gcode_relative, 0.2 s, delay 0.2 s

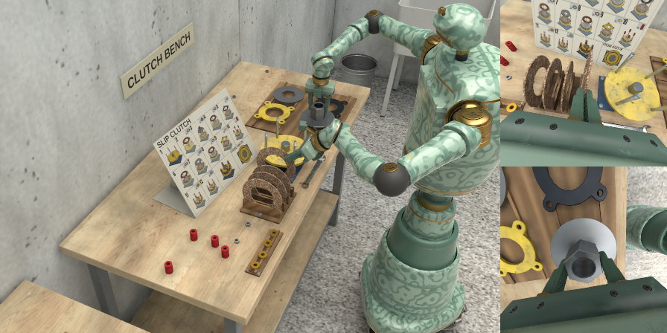R 451 -302 101, 0 0 -100, -96 30 0, 56. L 563 122 170, 68 -23 -69, -37 -93 -5, 4. Base. Camera 592 1529 1273, 6 -77 -63, -100 -7 -1

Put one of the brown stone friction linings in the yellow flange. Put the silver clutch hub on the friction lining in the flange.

T1 G91 G1 X8.3 Y6.1 Z15.6 A0.0 B-0.3 C7.7 S45.7
T2 G91 G1 X-3.8 Y-9.0 Z7.0 A5.3 B-4.9 C-2.8 S0.0
